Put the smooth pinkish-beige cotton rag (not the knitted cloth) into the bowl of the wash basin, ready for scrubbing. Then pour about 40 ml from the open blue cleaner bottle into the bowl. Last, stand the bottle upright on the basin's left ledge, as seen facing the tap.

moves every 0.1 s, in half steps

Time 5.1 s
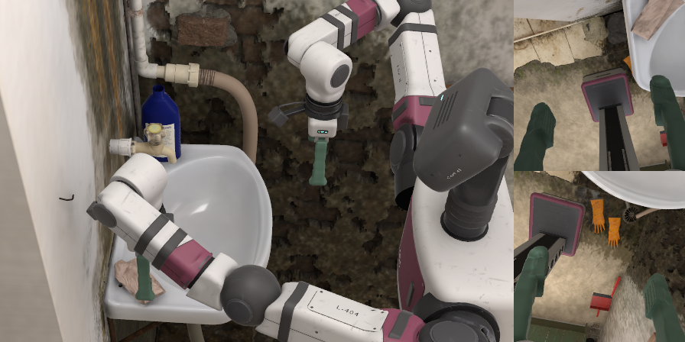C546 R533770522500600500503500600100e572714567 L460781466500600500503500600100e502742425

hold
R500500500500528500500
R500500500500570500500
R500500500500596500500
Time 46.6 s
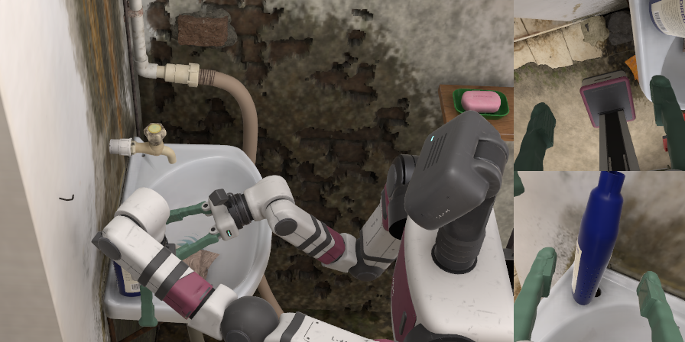C546 R463809507407528475474502597086e564831516 L460800465500600500503500600100e502761425

R518494514
R505498502
hold
hold
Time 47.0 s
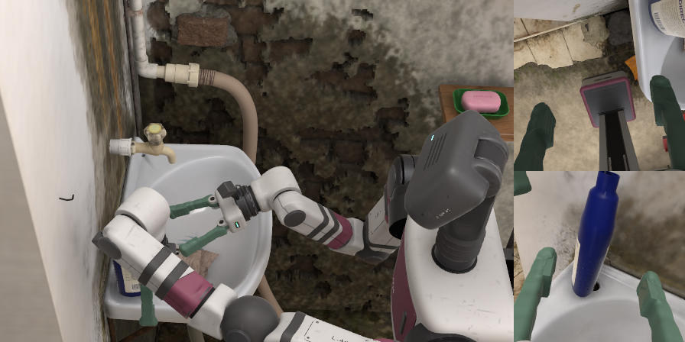C546 R467808510409528470470502595086e567829523 L460800466500600500503500600100e502761425

hold
hold
hold
R500500500
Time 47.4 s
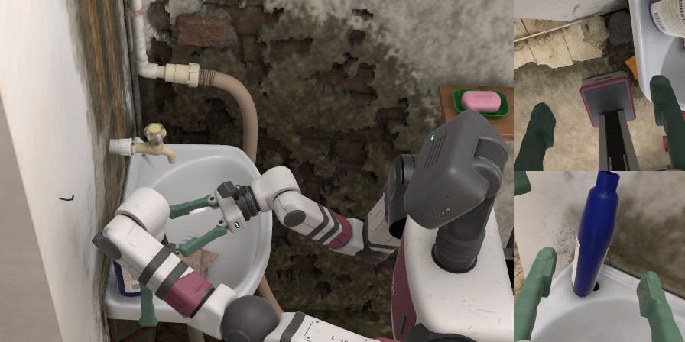C546 R467808510409528470470502595086e567829523 L460800466500600500503500600100e502761425

hold
hold
hold
hold
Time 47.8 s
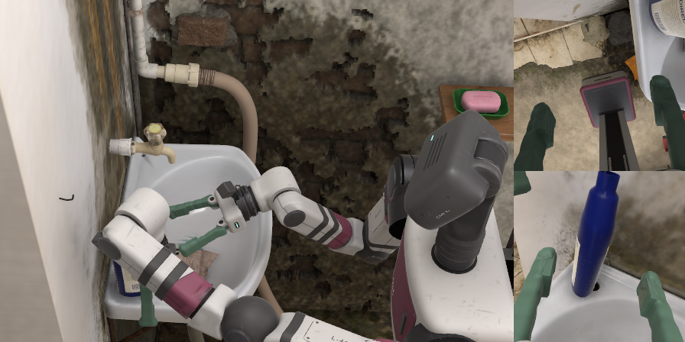C546 R467808510409528470470502595086e567829523 L460800466500600500503500600100e502761425

R500500500
hold
hold
R500500500
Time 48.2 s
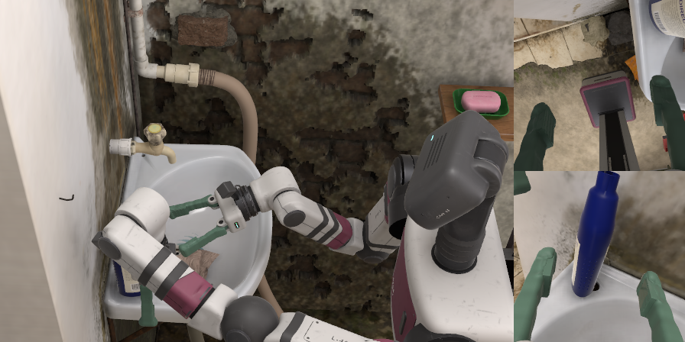C546 R467808510409528470470502595086e567829523 L460800466500600500503500600100e502761425

hold
hold
hold
hold
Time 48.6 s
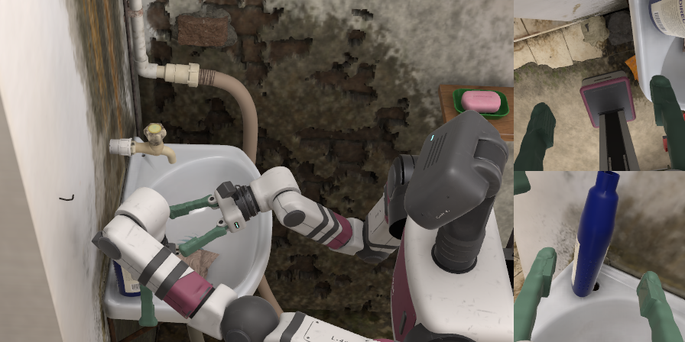C546 R467808510409528470470502595086e567829523 L460800466500600500503500600100e502761425

hold
hold
hold
hold
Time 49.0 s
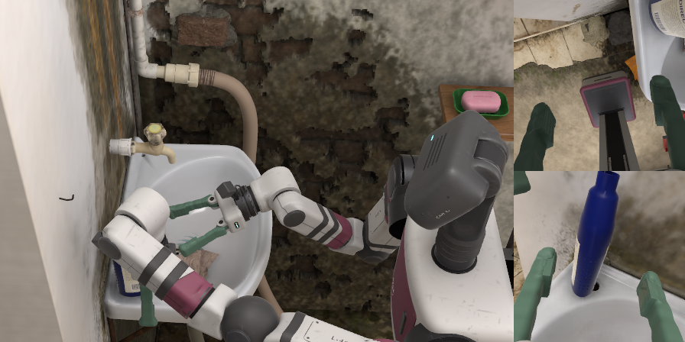C546 R467808510409528470470502595086e567829523 L460800466500600500503500600100e502761425

done
